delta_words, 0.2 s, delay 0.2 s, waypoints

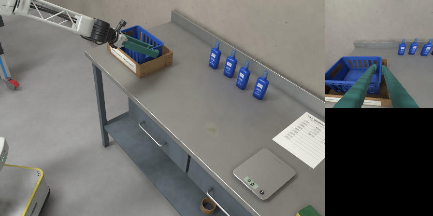R -16 956 1479, 58 59 56, 62 14 -78, 21. Camera 1947, 3 68 73, 100 -4 0

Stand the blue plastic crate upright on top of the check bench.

R down 3 away 1 ccw 1 close 21
